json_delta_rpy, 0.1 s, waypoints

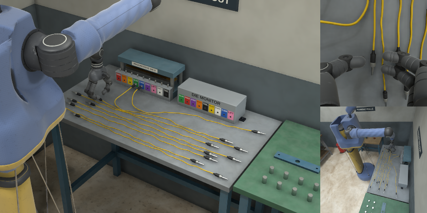R 693 -6 31, -1 -2 -100, -95 32 0, 31, tips 0 -28 159, 15 26 160, -15 26 160. Base. Camera -1208 -1220 1414, 76 35 -55, 41 -91 0

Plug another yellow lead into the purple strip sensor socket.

{"arm": {"position": {"x": -0.4, "y": -0.5, "z": -6.1}, "rotation": {"roll": 0.4, "pitch": -0.1, "yaw": -0.1}, "grip": 0.21, "thumb": {"thumb_x": 0.0, "thumb_y": -0.3, "thumb_z": -0.3}, "index": {"index_x": 0.0, "index_y": 0.1, "index_z": 0.3}, "middle": {"middle_x": 0.0, "middle_y": 0.4, "middle_z": 0.1}}, "base": {"forward": -0.4, "left": 0.0, "turn_left": 0.0}}
